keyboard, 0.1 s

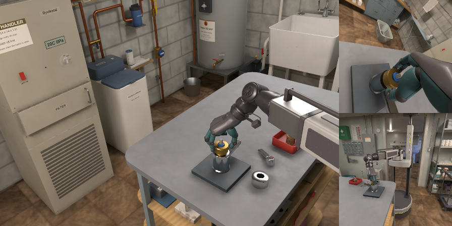R 129 678 847, 2 100 8, -100 2 0, 53, tips 15 13 122, 24 81 123, 6 81 123, -9 31 78, -18 32 69. Camera 1678, -5 53 85, 100 9 0

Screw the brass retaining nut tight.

> a1 s1 q13 x9 middle 0 -1 0
